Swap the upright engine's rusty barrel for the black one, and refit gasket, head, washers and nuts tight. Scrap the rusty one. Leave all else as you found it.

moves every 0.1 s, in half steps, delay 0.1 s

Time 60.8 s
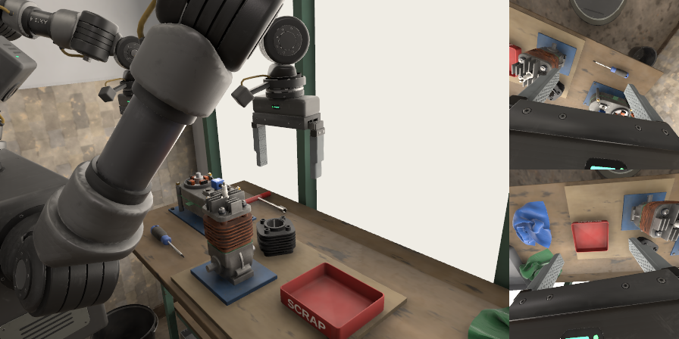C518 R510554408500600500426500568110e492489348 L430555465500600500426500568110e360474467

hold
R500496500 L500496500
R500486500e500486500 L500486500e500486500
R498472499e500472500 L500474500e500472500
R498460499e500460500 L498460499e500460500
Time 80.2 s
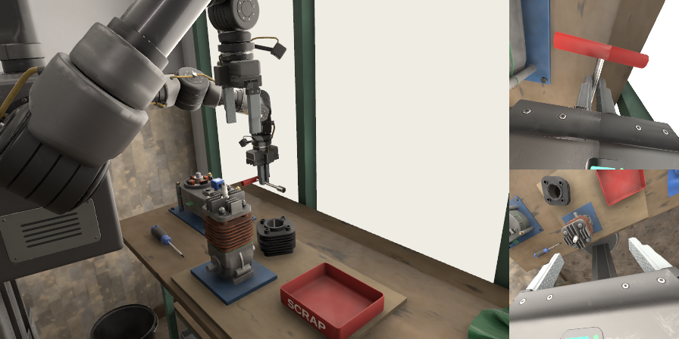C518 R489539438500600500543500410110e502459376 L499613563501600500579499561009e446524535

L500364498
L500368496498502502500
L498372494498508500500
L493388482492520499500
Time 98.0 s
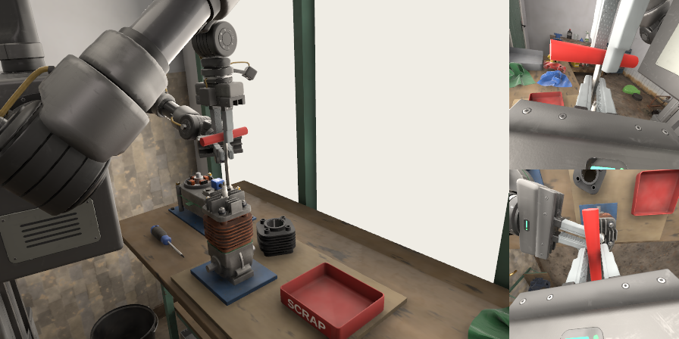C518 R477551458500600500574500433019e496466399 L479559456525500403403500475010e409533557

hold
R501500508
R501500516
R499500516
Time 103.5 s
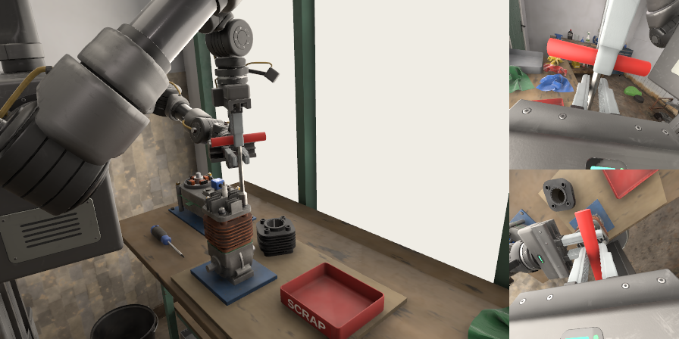C518 R486551449500600500529500404026e500463389 L487559444525500403403500475016e422536551

R497500488500502500540 L502500498500500500497
R488500475500502500540
R477500459500500500540 L498498500500500500497
R473500450500500500527
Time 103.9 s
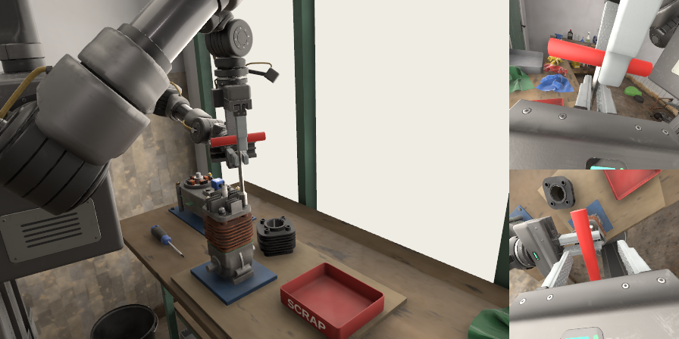C518 R485551446500600500530500405083e501463387 L487559444525500403403500475010e422536551

R473498446
R484498443500500500500
R500500438500498500500
R534500434500496500500 L500500498
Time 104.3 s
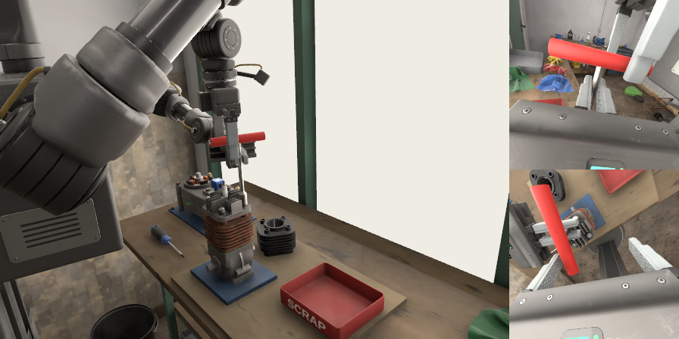C518 R480551434500600500530500405110e505462377 L487559444525500403403500475010e422536551

R566500436498494500500e527504424
R592500468498494500500e523508448 L500500498500502500500
R599500514500494500500e513512489
R576500563500496500500
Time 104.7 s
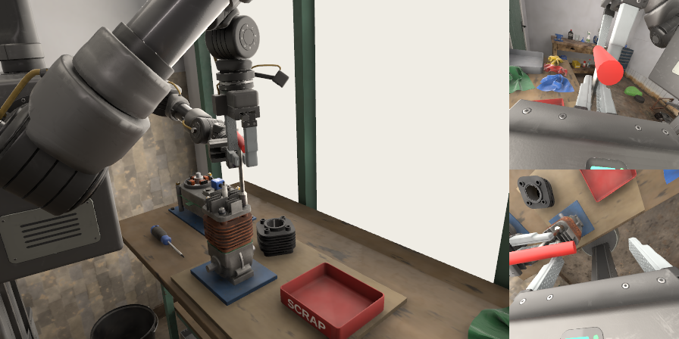C518 R494551425500600500535500406110e510464367 L488559444525500403403500475010e422536551

R540498596500496498500
R488498599500496498500
R445500582500494498500
R414500537
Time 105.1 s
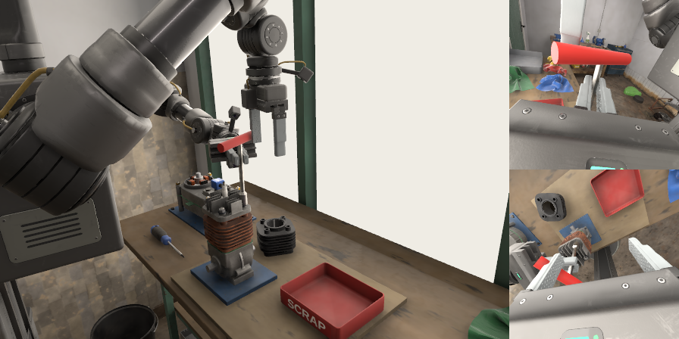C518 R499551442500600499538500408110e506465383 L487559445525499403403500475010e422536551

R405500490502494500500
R426498440502494500500e500484468
R462498410502494500500e514484435
R512500405500494502500e529494414
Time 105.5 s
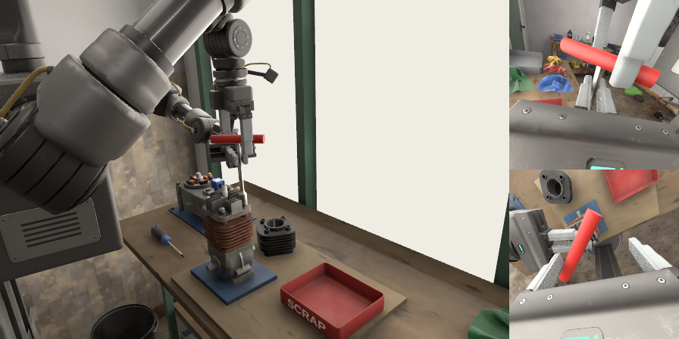C518 R483551438501600500542500409110e505463379 L487559444525500403403501475010e423536551

R555500418500494502500
R590500460498494500500
R603500506498494500500
R584500557500494500500 L496500504
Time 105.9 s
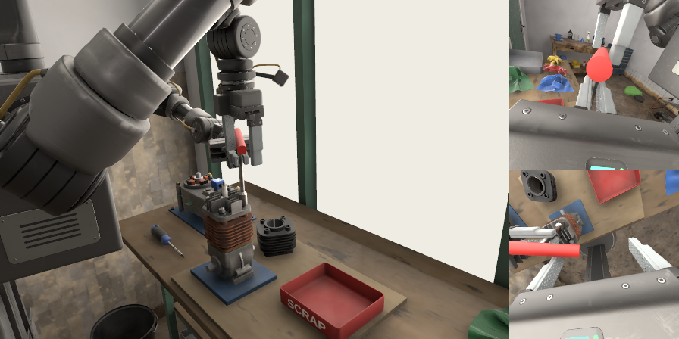C518 R495551425500600500546500411110e511465367 L488559444525500403403500475010e422536551

R552500589500496498500
R500500600500496498500
R453498587500496498500e461496585
R417500547502494498500e465490554
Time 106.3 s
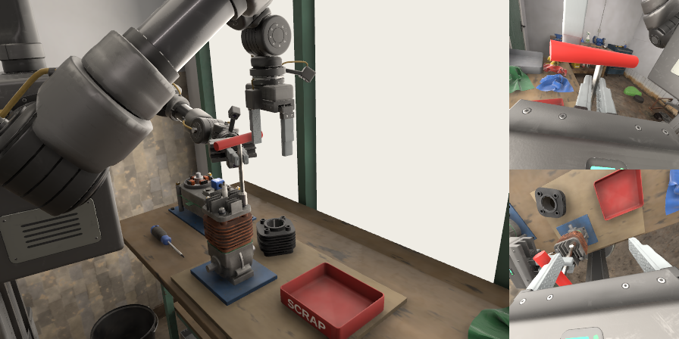C518 R501551442499600500550500413110e507466383 L487559445525500403403500475010e422536551

R404498500502494500500
R421498449502494500500
R455498415500494500500
R504500404500494502500
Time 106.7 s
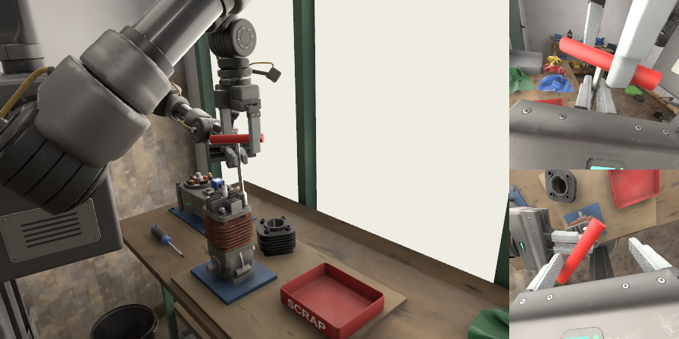C518 R485551440501600500553500415110e506464380 L487559445525500403403501475010e422536551

R549500415500494502500
R585500455500494502500
R600500498498494500500e514508475
R587500551498496500500
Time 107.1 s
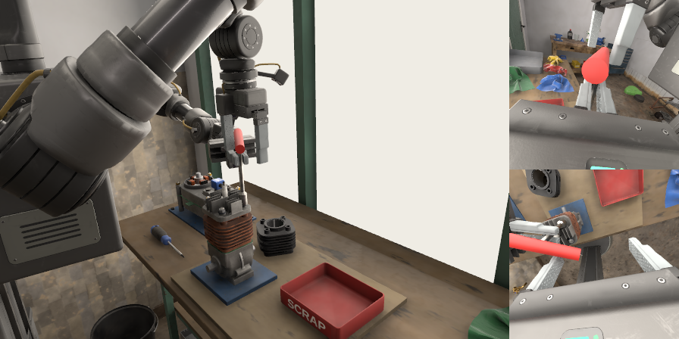C518 R493551426500600501556501417110e511465368 L488559444525500403403500475010e422536551

R557498585500496498500
R506500600500496498500
R462500591500494498500
R421500555
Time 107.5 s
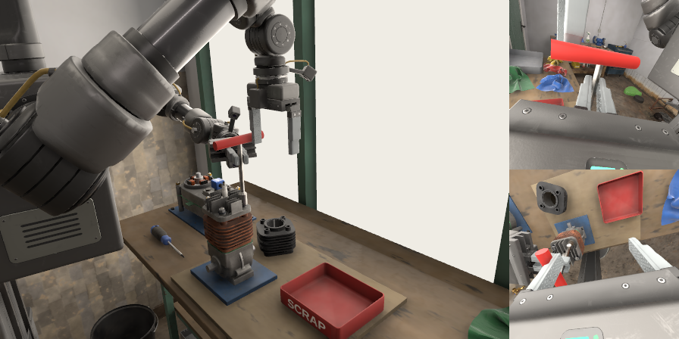C518 R505551440500600500560500420110e509467378 L487559445525500403403500475010e422536551

R404500510502494500500
R417500457502494500500e497486480
R445498421502494500500
R494498404500494502500
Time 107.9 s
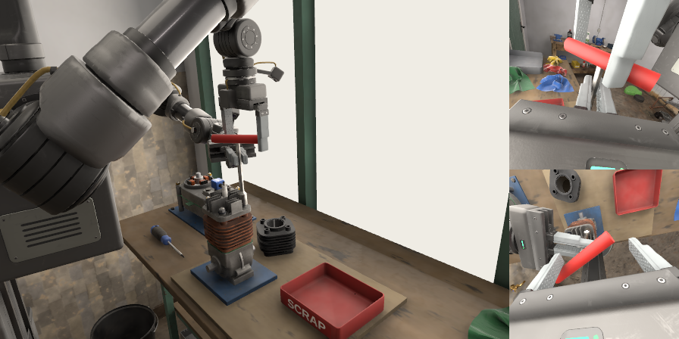C518 R487551442501600500563499422110e506465382 L487559445525500403403501475010e422536551

R540500409500492502500
R581500445
R599500488498494500500
R591498542498494500500
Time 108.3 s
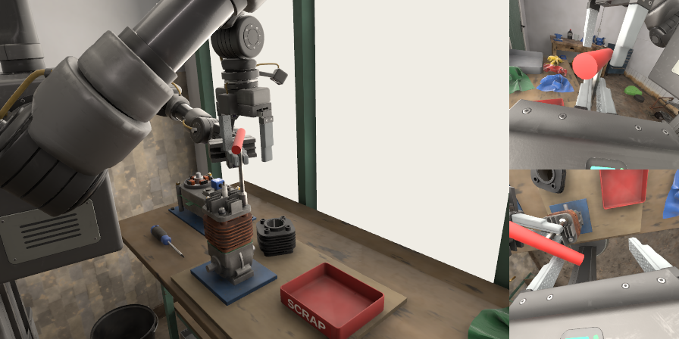C518 R496551427500600500566500425110e512467368 L488559444525500403403500475010e422536551

R563498582500494500500e486506563
R514500601500496498500
R470500594500496498500
R428500561502496498500
